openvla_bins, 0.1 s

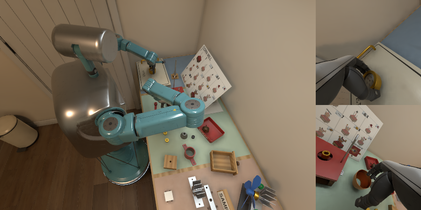R 73 25 914, 4 59 81, 98 15 -15, 72, tips 15 3 124, 21 90 125, 4 90 126. L -44 -293 1242, 3 59 81, 23 78 -58, 55, tips 16 -11 125, 21 -80 126, 4 -81 125. Base. Camera 1666, -4 -59 -81

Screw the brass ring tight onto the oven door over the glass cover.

128 128 128 128 128 128 190 128 128 128 128 128 128 128 128 128 128 128 128 129 151 160 139 128 126 128 128 128 128 128 128 128 128 128 128
